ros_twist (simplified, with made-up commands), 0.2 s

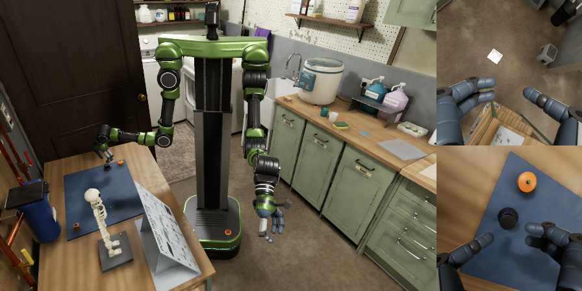R 100 -685 80, 0 1 -100, 44 90 1, 46, tips 0 -32 130, 12 31 131, -12 31 131. L 843 250 367, 44 30 -85, 82 -52 24, 40, tips 0 29 129, 12 -28 131, -12 -28 130. Base. Camera 1363 72 1069, -83 -2 -55, -4 100 2

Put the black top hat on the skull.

right_twist: {linear: {x: -0.006, y: 0.001, z: -0.017}, angular: {x: 0.00, y: 0.00, z: 0.00}}
right_gripper: {position: 0.046}
right_thumb: {thumb_x: 0.000, thumb_y: 0.000, thumb_z: 0.000}
right_index: {index_x: 0.000, index_y: 0.000, index_z: 0.000}
right_middle: {middle_x: 0.000, middle_y: 0.000, middle_z: 0.000}
left_twist: {linear: {x: 0.000, y: 0.000, z: 0.000}, angular: {x: 0.00, y: 0.00, z: 0.00}}
left_gripper: {position: 0.040}
left_thumb: {thumb_x: 0.000, thumb_y: 0.000, thumb_z: 0.000}
left_index: {index_x: 0.000, index_y: 0.000, index_z: 0.000}
left_middle: {middle_x: 0.000, middle_y: 0.000, middle_z: 0.000}
cmd_vel: {linear: {x: 0.000, y: 0.000}, angular: {z: 0.00}}
